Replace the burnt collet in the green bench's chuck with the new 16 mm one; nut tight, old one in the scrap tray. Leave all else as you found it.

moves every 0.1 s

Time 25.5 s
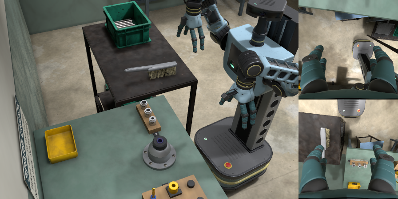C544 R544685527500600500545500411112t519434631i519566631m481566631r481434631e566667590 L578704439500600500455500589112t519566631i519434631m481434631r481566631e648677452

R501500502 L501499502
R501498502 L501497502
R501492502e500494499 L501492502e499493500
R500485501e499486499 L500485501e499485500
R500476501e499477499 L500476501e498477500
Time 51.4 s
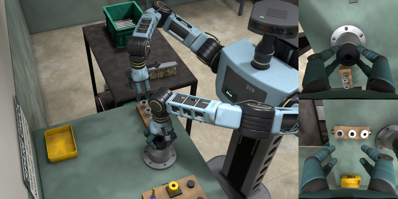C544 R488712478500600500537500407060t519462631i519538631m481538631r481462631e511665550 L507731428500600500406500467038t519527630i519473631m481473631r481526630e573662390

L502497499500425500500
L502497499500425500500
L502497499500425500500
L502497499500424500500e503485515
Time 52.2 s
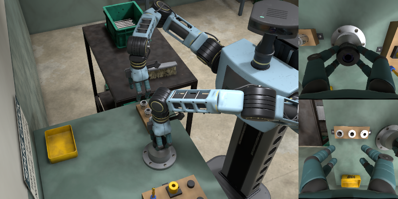C544 R488712478500600500537500407060t519462631i519538631m481538631r481462631e511665550 L507731427500600500542500409038t519527630i519473631m481473631r481526630e575653398

L502496499500429500500
L502497500500437500500e503487526
L502497500500453500500e504486532
hold
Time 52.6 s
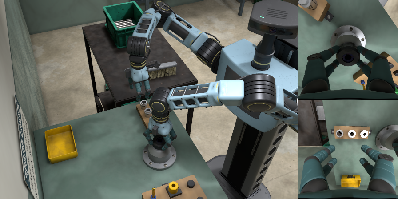C544 R488712478500600500537500407060t519462631i519538631m481538631r481462631e511665550 L507731427500600500589500454038t519527630i519473631m481473631r481526630e576649406

L501497500500488501500
Lt499477492i501535485m501534485r501467485
Lt499475491i501538482m501538482r501463483
Li501538482m501538482r501463483
L501497500500500500500t500480494i501530489m501530489r501471489
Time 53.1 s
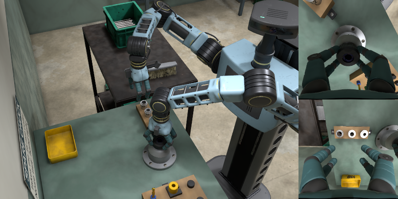C544 R488712478500600500537500407060t519462631i519538631m481538631r481462631e511665550 L507731427500600500591501459038t519527630i519473631m481474631r481526630e577647409

L501498500t500493499i500511498m500511498r500490498
L501499500t500501500i500499500m500499500r500501500
L502499500500501500500t500503500i500497500m500497500r500503500
L502500500500505500500t500505500i500495500m500495500r500504500e498503494
L502500500500519500500t499507500i500492500m500492500r500508500e498506488
L502500500500536500500t499507500r500508500
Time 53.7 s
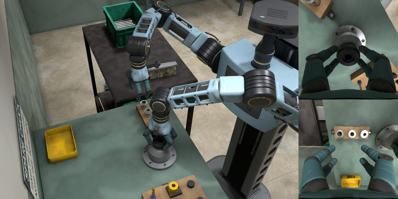C544 R488712478500600500537500407060t519462631i519538631m481538631r481462631e511665550 L507731428500600500589500454049t519533631i519467631m481468631r481531631e577648408

L502500499500554500500t499504500i500496500r500505500e496515474
L501499499500565500500t500501500i500499500m500498500
L501499499500572501500
L501499499500574501500
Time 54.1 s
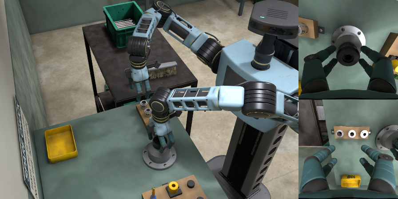C544 R488712478500600500537500407060t519462631i519538631m481538631r481462631e511665550 L507731427500600500543500410057t519536631i519464631m481464631r481536631e576652400

L502500500500575501500
L502500500499575500500
L502500500499575500500
L501499499499575500500
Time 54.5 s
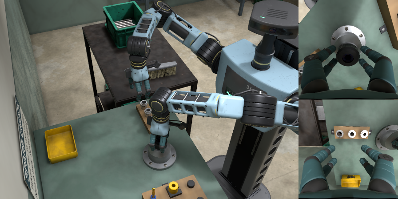C544 R488712478500600500537500407060t519462631i519538631m481538631r481462631e511665550 L507731427500600500463500407057t519536631i519464631m481464631r481536631e575656395

L501499500500575500500
L501499499500575501500
L502500500500575501500
L502500499500575501500
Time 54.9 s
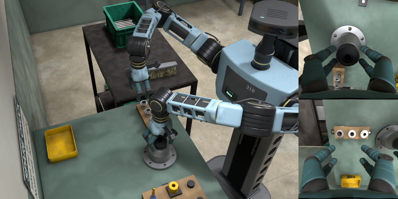C544 R488712478500600500537500407060t519462631i519538631m481538631r481462631e511665550 L507731427500600500406500465057t519536631i519464631m481464631r481536631e574661390

L502500500499575500500e497511494
L502500500499576500500
L501499500500576500500
L501499500500576500500
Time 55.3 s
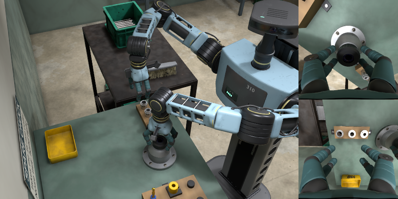C544 R488712478500600500537500407060t519462631i519538631m481538631r481462631e511665550 L507731427500600500411500546057t519536631i519464631m481464631r481536631e573665388

L501499499500575501500
L502499499500575501500
L502500500500575501500
L502500500500576500500e498509498
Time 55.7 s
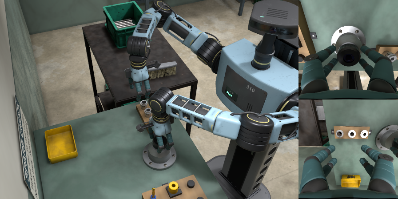C544 R488712478500600500537500407060t519462631i519538631m481538631r481462631e511665550 L507731427500600500474500597057t519536631i519464631m481464631r481536631e572669386

L502500500500576500500
L501499500500575500500
L501499500500575501500
L501499499500575501500
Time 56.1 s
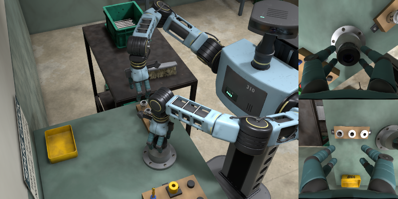C544 R488712478500600500537500407060t519462631i519538631m481538631r481462631e511665550 L507731427500600500554500584057t519536631i519464631m481464631r481536631e572672385

L502499499500575501500
L502500500499576500500
L502500500499576500500
L501500500499574500500t500495500i500505500m500505500r500495500e498506501
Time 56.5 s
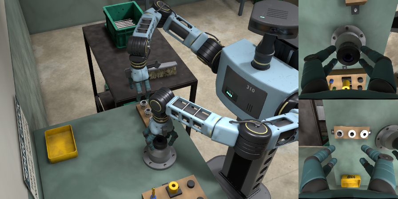C544 R488712478500600500537500407060t519462631i519538631m481538631r481462631e511665550 L507731427500600500599500516057t519536631i519464631m481464631r481536631e571675384

L501500500500566500500
L501499500500555500500t500495500i500505500m500505500r500495500
L502499500500537500500t500495500i500505500m500505500r500495500
Lt500495500i500505500m500505500r500495500
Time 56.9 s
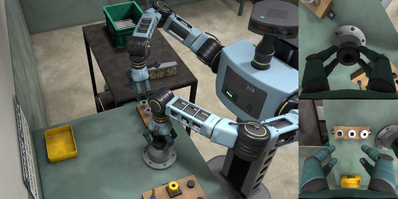C544 R488712478500600500537500407060t519462631i519538631m481538631r481462631e511665550 L507731427500600500588500453046t519530631i519469631m481469631r481531631e571676384

Lt500495500i500505500m500505500r500495500
Lt500501500i500501500m500505500r500495500
Lt500499500i500502500m500502500r500499500
Lt500489498i500517496m500517496r500484496
L501500500500491500500t500478493i500532488m500531488r500470488
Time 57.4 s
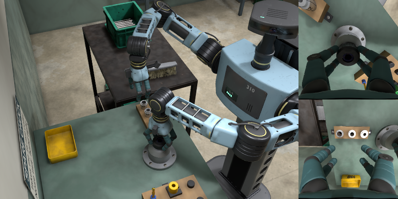C544 R488712478500600500537500407060t519462631i519538631m481538631r481462631e511665550 L507731427500600500585500447042t519529631i519470631m481472631r481528631e571676384

L501500499500476500500t500473489i500540481m500540481r500461481
L501499499500457500500t500479493i500531488m500531487r500469488
L501499500500441500500t499483495i500528490m500528490r500473490
L501499500500432500500t499480493i500532487m500531487r500470487
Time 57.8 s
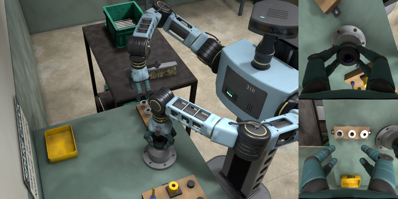C544 R488712478500600500537500407060t519462631i519538631m481538631r481462631e511665550 L507731427500600500598500482037t520526630i519473631m481474631r481526631e571675384

L501499500500427500500t499477492i500535485m500535485r500466485e501491503
L501499499500425500500t499475490i500538482m500538481r500463482
L501498499500424500500
L501498499501424500500
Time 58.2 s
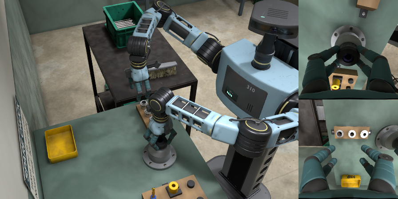C544 R488712478500600500537500407060t519462631i519538631m481538631r481462631e511665550 L507731427500600500581500559037t519526630i519473631m481474631r481526631e571673385

L501498499501424500500
L501498499501425500500e501490504
L501498499500425500500
L501498499500424500500
